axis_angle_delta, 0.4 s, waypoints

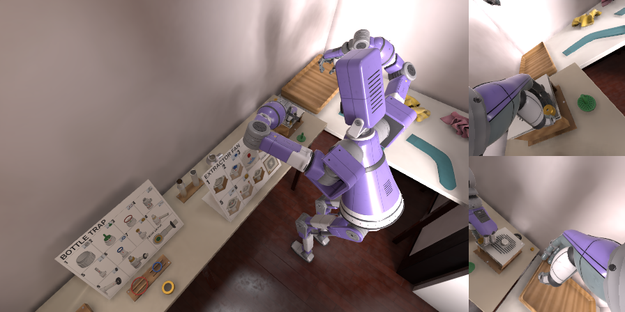R 445 -300 1184, 0 0 -100, 96 30 0, 27, tips 15 26 124, 24 68 125, 6 67 125, -10 40 66. L 448 -64 970, 0 0 -100, -25 97 0, 20, tips 15 -28 125, 24 -63 125, 6 -63 125, -10 -42 56. Base. Camera -111 815 2097, 43 -37 -82, -67 -74 -2

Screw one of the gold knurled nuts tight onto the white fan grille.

right position: 0.0 0.0 0.0; thumb: 0.0 0.0 0.0; ring: 0.0 0.0 0.0
left position: -0.1 0.0 0.0; rotation: 0.01 0.00 1.00 28.8; gripper: 2.7; thumb: 0.1 0.3 0.0; index: 0.0 -0.4 0.0; middle: 0.0 -0.3 0.0; ring: 0.0 0.1 0.0
base: 0.0 0.0 0.0
